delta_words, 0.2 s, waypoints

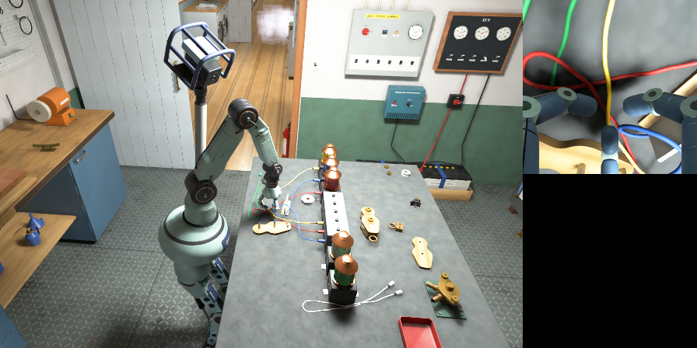R 62 1165 1384, 0 100 0, 100 0 -5, 29, tips 0 -23 132, 20 11 132, -20 11 132. Base. Camera 1196, 1 57 82, 100 -1 0

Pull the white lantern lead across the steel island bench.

R right 1 up 19 near 3 close 1t500500500i500501500m500500500 B500500500
